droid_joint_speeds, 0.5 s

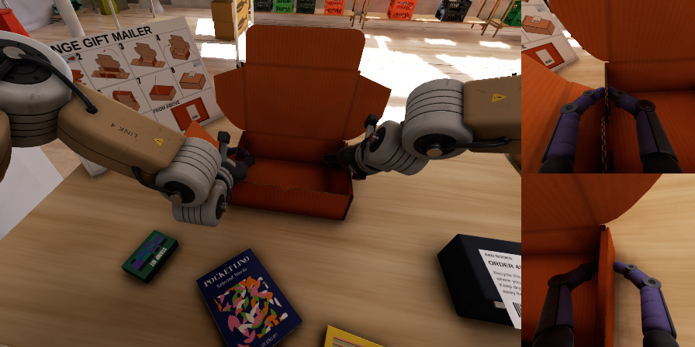R joints 112 11 -124 90 -43 -19 -96, 583 -111 38, 64 14 -75, -2 -98 -20, 16, tips 0 -20 146, 0 13 144. L joints 103 10 -127 105 -53 -71 -90, 572 135 62, 95 -5 -31, -5 -100 1, 0, tips 0 4 145, 0 -9 146. Torso joints 413. Base. Head 9 44. Camera 110 12 446, 71 11 -69, 15 -99 0

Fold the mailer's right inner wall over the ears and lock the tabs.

[-0.04, 0.18, 0.03, 0.08, 0.20, -0.01, -0.06, 1.00, 0.000, 0.010, -0.006, 0.000, -0.014, -0.008, 0.00, 0.00, 0.00, 0.00, -0.01, 0.00, 0.01, 1.00, 0.000, 0.000, 0.000, 0.000, 0.000, 0.000, 0.000, 0.000, 0.000, 0.000, 0.00, 0.00]
